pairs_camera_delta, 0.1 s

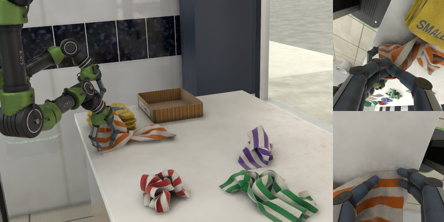R -237 130 1643, 6 95 30, -82 22 -52, 32, tips 0 -26 145, 12 24 147, -12 24 147. L -281 -42 1700, 23 97 -13, 74 -9 66, 0, tips 0 7 145, 12 -4 146, -12 -5 147. Base. Camera 644, -5 -95 -30

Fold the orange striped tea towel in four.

R: position x=-1 y=+5 z=+5 rotation rx=+0.5 ry=+0.9 rz=+0.2 grip=+1 thumb thumb_x=+0 thumb_y=+0 thumb_z=+1 index index_x=+0 index_y=+0 index_z=+0 middle middle_x=+0 middle_y=+0 middle_z=+0 | L: position x=+0 y=+0 z=+0 thumb thumb_x=+0 thumb_y=-23 thumb_z=-14 index index_x=+0 index_y=+18 index_z=-10 middle middle_x=+0 middle_y=+19 middle_z=-10 | base forward=+0 left=+0 turn_left=+0.0
